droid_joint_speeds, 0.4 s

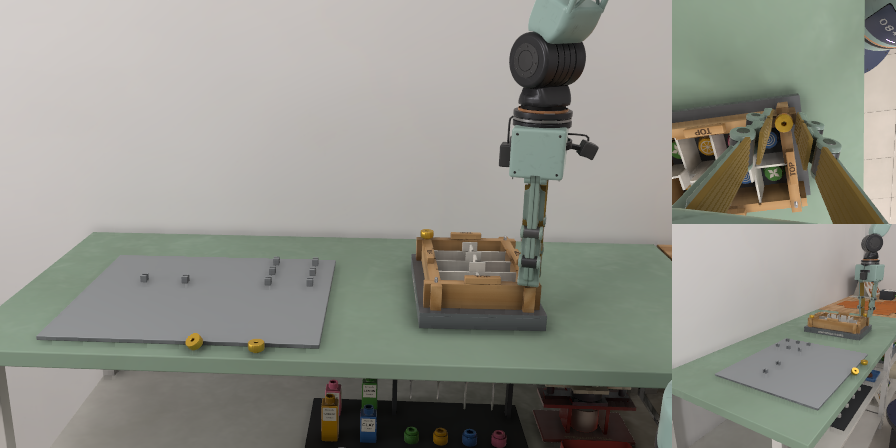R joints 20 13 144 0 24 -42, 420 -146 104, 0 0 -100, -37 93 0, 34. Torso joints 22. Base. Camera -93 950 530, 62 -73 -29, -76 -65 0

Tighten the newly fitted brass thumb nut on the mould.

[0.00, 0.00, 0.00, 0.01, 0.00, -1.55, 0.81, 0.000, 0.000, 0.000, 0.000]
